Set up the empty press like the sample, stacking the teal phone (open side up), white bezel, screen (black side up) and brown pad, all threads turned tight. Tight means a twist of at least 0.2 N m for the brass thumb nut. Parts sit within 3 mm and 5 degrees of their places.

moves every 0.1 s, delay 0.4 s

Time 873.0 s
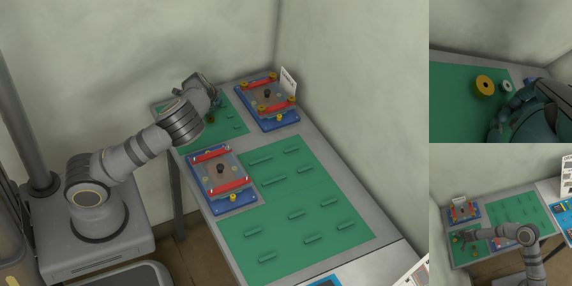C548 R499777535501600500552500585005t514526591i515551592m505536562e482694441

R504465488500501500500e495486480
R508459475500502501500
R513466458500505501500m500500498
R517479446500507500500
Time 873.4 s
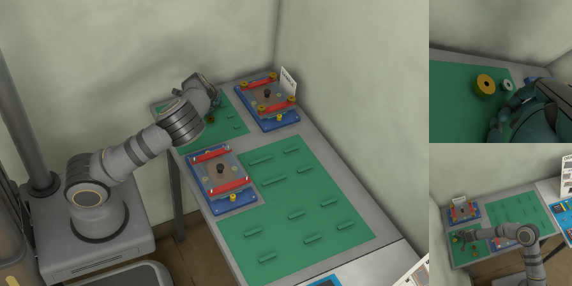C548 R498776535500600500552500585005t515526590i516551591m505536559e482694441

R519491438500509500500e482480454
R520496435500510500500t501504499i500496499m500501499e480483454
R520497435500511501500e478486456
R520497435499511500500e475488459
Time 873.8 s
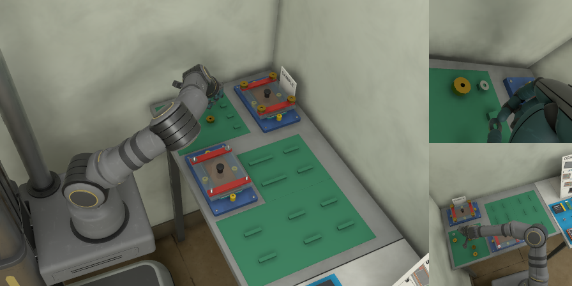C548 R501764527500600500554500584005t514526590i516551591m505536556e479688431

R520497436499511500500
R520496435499512500500
R520496435500512501500
R520497436500512501500e475502463
